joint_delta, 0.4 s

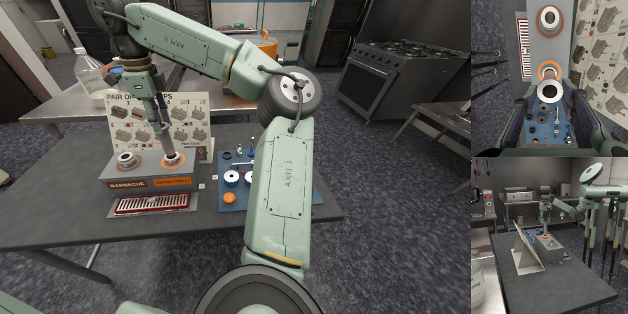R joints 2 118 -73 85 -63 107 -22, 565 363 1073, 0 0 -100, 92 39 0, 43. Torso joints 600. Base. Camera 235 25 1334, 69 22 -69, 30 -95 0

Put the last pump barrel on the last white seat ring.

R503495497509497494502490
